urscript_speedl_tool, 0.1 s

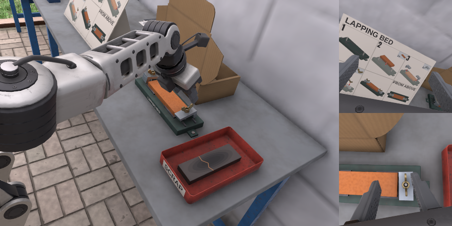R 96 385 536, 40 84 36, 70 -4 -71, 48. L -412 114 1001, 85 37 37, 49 -32 -81, 110. Camera 1335, 9 65 76, 99 -14 0

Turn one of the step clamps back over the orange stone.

speedl(in_tool([-0.010, 0.045, -0.005, -0.36, -0.02, 0.56]), a=5) # right
rq_move(145) # right
speedl(in_tool([0.000, 0.000, 0.000, 0.00, 0.00, 0.00]), a=5) # left
rq_move(0) # left
